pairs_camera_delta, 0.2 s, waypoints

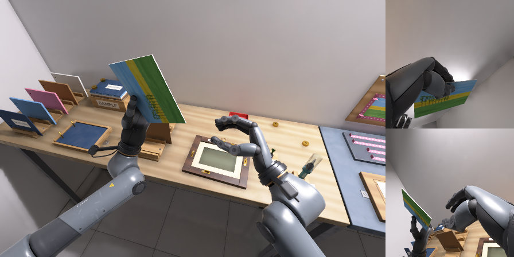R 65 8 445, -93 -22 30, 31 -90 31, 27, tips 17 25 124, 25 69 125, 6 69 125, -15 68 121. L -146 -76 460, 27 -58 -77, -24 73 -64, 0, tips 17 -40 123, 24 -53 124, 6 -51 124, -13 -50 120. Base. Head 0 45. Camera 1434, 0 -71 -70

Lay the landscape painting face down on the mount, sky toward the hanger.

R: position x=-9 y=-15 z=-17 rotation rx=-1.0 ry=-7.5 rz=+5.3 grip=+1 thumb thumb_x=+0 thumb_y=+0 thumb_z=+0 index index_x=+0 index_y=+0 index_z=+0 middle middle_x=+0 middle_y=+0 middle_z=+0 ring ring_x=+0 ring_y=+0 ring_z=+0 | L: position x=+0 y=+0 z=+0 thumb thumb_x=+4 thumb_y=-27 thumb_z=-13 index index_x=-1 index_y=+15 index_z=-7 middle middle_x=+0 middle_y=+10 middle_z=-6 ring ring_x=+0 ring_y=+3 ring_z=-1 | base forward=+0 left=+0 turn_left=+0.0 | head pan=+0.1 tilt=+0.0
